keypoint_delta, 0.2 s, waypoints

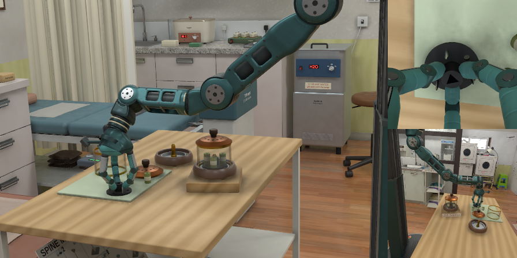R -235 551 1627, 0 100 0, 68 0 73, 19, tips 0 -18 152, 15 9 152, -15 9 152. Base. Camera 1385, -1 24 97, 100 4 0

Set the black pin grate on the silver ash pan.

R501480502510499510490499489t500513494i483491490m517490490 B500500500
